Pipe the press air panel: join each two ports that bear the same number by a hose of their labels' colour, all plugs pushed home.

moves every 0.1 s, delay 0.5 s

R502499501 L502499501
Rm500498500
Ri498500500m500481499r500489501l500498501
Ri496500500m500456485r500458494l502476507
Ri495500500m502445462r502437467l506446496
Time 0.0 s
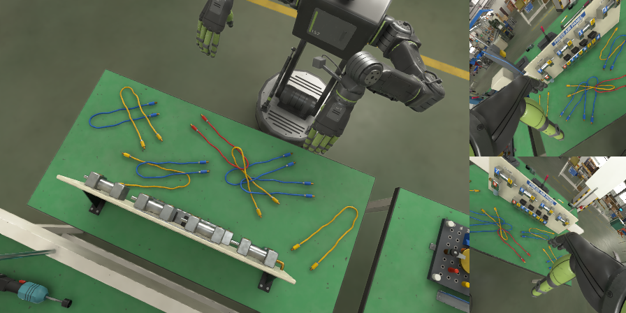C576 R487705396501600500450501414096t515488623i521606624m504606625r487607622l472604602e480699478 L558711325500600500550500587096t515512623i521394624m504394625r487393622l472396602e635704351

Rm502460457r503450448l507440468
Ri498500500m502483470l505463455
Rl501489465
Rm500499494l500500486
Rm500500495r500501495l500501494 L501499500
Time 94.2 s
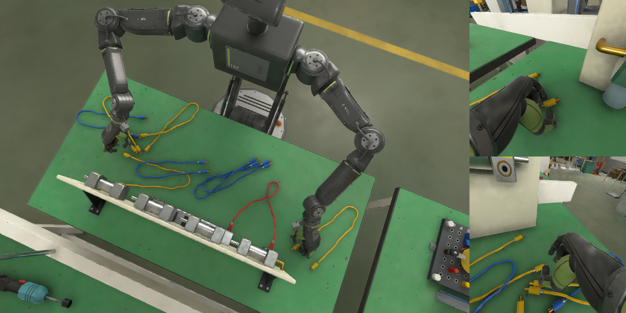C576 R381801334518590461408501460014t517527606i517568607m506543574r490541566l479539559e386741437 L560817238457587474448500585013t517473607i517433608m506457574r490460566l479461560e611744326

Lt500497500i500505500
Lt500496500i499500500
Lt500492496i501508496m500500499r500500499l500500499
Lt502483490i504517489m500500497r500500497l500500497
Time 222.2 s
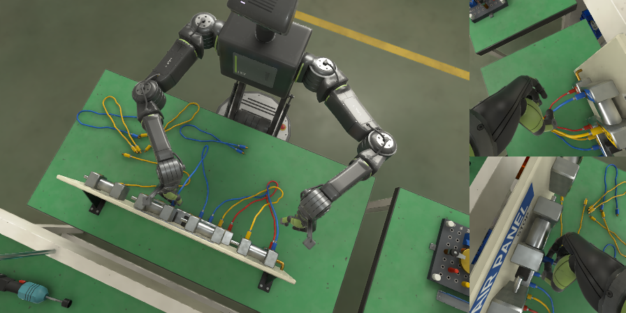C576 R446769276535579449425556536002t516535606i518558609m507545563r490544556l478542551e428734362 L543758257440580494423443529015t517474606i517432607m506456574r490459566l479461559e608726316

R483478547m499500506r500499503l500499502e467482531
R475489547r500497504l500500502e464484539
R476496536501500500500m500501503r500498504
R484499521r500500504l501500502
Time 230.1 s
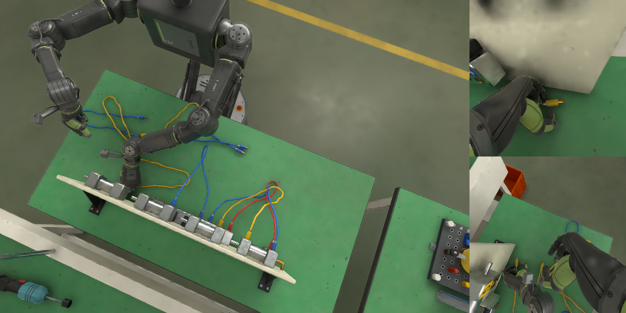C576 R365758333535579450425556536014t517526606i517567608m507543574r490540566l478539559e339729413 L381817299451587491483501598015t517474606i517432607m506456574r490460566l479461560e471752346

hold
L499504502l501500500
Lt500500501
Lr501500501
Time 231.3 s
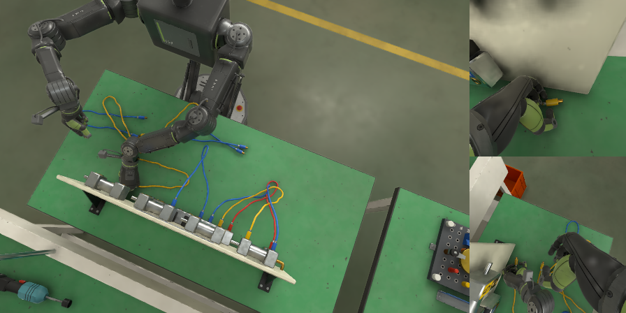C576 R366758333535579450425556536014t517526606i517567608m507543574r490540566l478539559e339729413 L379817299452587491483501598009t518470606i518436608m506456574r490460566l479461560e469753347

hold
Lt501492496i502509495m500500499r500500499l500500499
Lt502484491i504518490m500500497r500500497l500500497
Lt503478485i505523484
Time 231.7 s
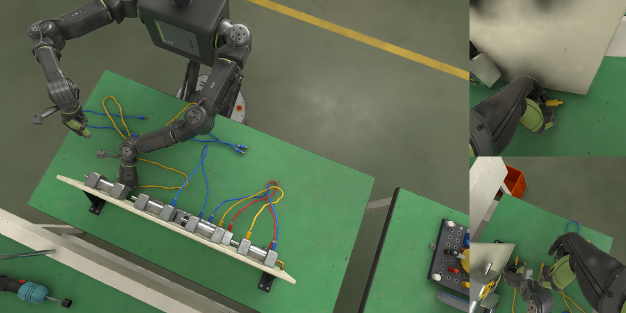C576 R366758333535579450425556536014t517526606i517567608m507543574r490540566l478539559e339729413 L378817299452587490483501598005t518468606i518441608m506456574r490460566l479461559e468753348

Lt503477485i505522485m500500497r500500497l501500497
Lm500500497r500500497
Lm500500497l501499497
L503500506500500501500i505522485m500500497r500500497
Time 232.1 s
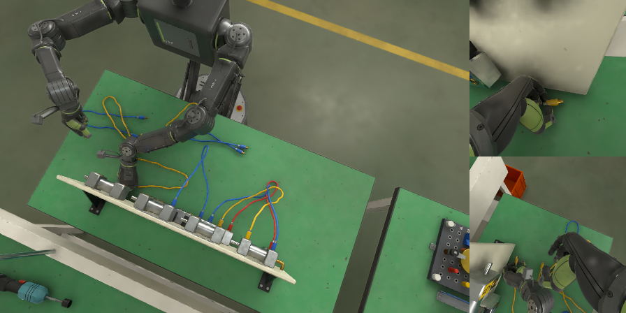C576 R366758333535579450425556536014t517526606i517567608m507543574r490540566l478539559e339729413 L378817299452587490483501598001t518466606i518442607m507456573r490460565l479461558e468753348

L506497509500500500500
L510497512t502477484i505523484m500500497r500499497l500500498
L512497513
L509498509m500500497r500499498l500499498
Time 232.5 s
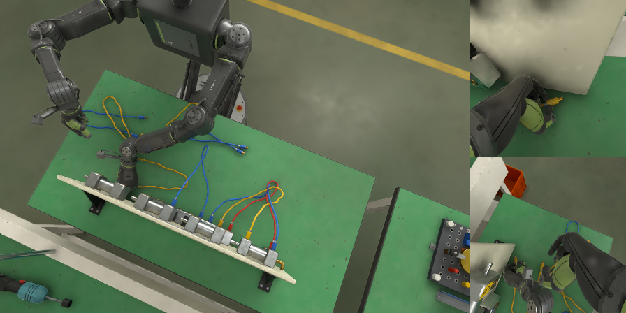C576 R365758333535579450425556536014t517526606i517567608m507543574r490540566l478539559e339729413 L378817299452587491483501599000t519465606i519443607m507456569r490460561l479461555e468753348

hold
L501499501
Lm500499499r500499499l500499499
hold
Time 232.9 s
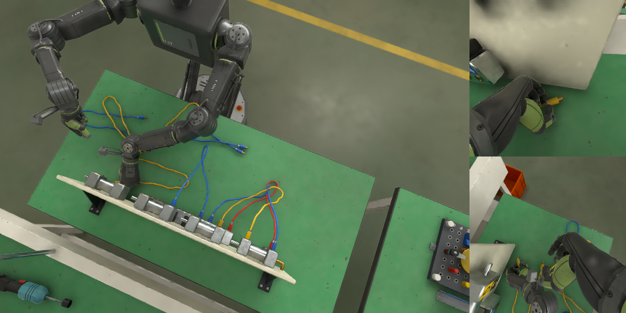C576 R365759333535579450425556536014t517526606i517567608m507543574r490540566l478539559e338728414 L381816303452587491483501599000t519465607i519443608m507456565r490460558l479460553e472752345

hold
L501499501t501486492i503514492
Lt500499499i500502499
Lt500502500i500498500m500501500
L501498500t500504500i500496500
Lt499508500i499491500m500501503r500501502l500501501
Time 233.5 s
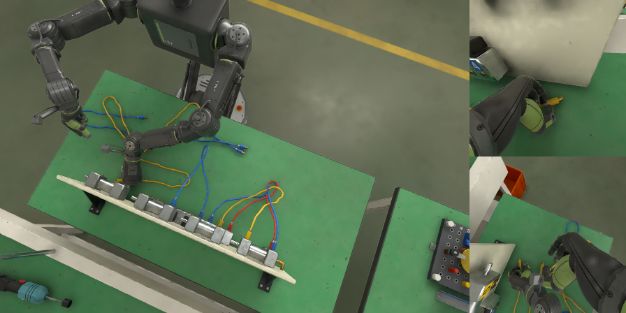C576 R365758333535579450425556536014t517526606i517567608m507543574r490540566l478539559e338728413 L381816304452587491483501599001t519465607i519443608m507455563r490458556l478458551e473751345

Lt499510501i499490500m500500506r500501504l500500503
L499496501500502497500t499504500i499494500m500500508l500501503
L497495500500503494500m500500506r500501506l501502505
L497497500501503494500t499498499m500500505l500501503
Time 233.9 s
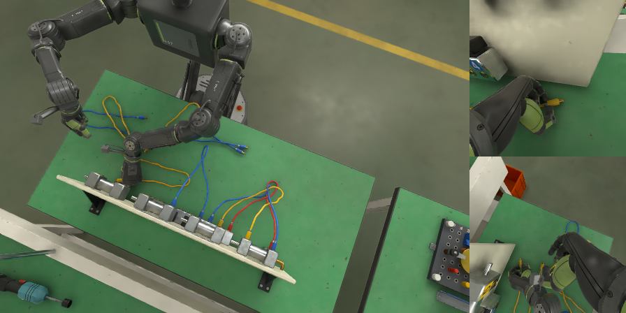C576 R365758333535579450425556536014t517526606i517567608m507543574r490540566l478539559e338728413 L381816304452587491483501599004t519467607i518440608m507456563r490458556l478458551e473751345

L499501501501503495500r500500504l500500503
L500503501i500501500r500500502l500500502
L501504501r500500502
Ll500500501
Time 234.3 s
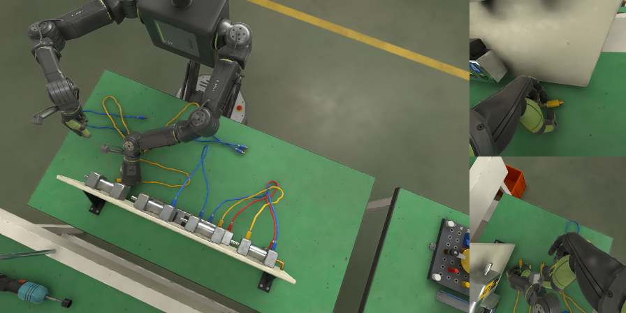C576 R365758333535579450425556536014t517526606i517567608m507543574r490540566l478539559e338728413 L380815304456589492485502599016t518475607i517432608m507456571r490460561l478460555e471750346

L502501500l501500501
Ll501501501
hold
L501501500500501500500t500495501i501505500
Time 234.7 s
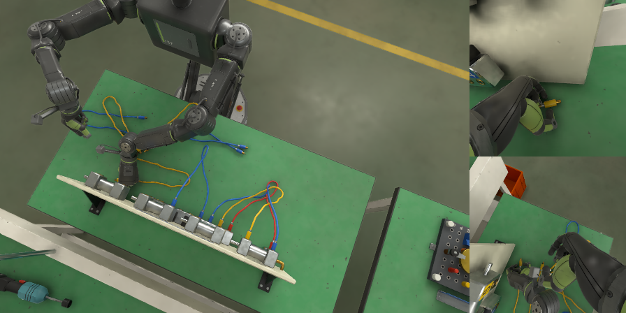C576 R365758333535579450425556536014t517526606i517567608m507543574r490540566l478539559e339728413 L380817304459591494488501599014t517474606i517432608m507456574r490460565l478460558e469750347

L501502500500505500500
L502502500500509500500t500496500i501505500
L503502500500507500500i500505500
L502502500500503500500t499498500i500505500
Li500505500
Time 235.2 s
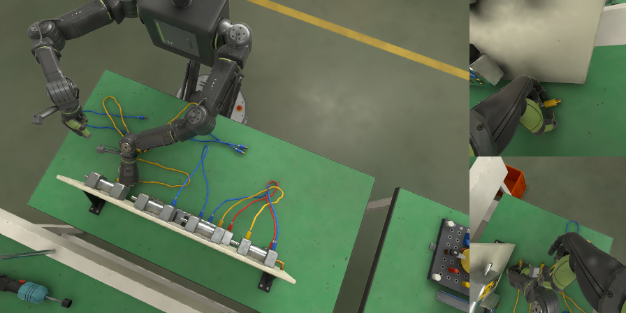C576 R365758333535579450425556536014t517526606i517567608m507543574r490540566l478539559e339728413 L380817304459591494489501599013t518473606i517434608m507456574r490460566l479461559e469751347

L502502501t499497500i500505500
Lt500497499i501504498
Lt501487493i503512492m500500498r500500498l500499498
Lt502479488i504519486m500500497r500500497l500500497
